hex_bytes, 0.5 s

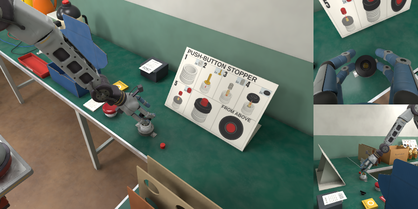R -39 703 686, 62 74 25, 38 0 -93, 44, tips 18 -30 147, 18 30 147, -18 33 147, -18 -33 147. Base. Camera 811, 0 69 72, 100 0 0

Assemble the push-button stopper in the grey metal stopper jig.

7B4807850800800800A6F8008008008008008008007E17F380082A7F2800800800
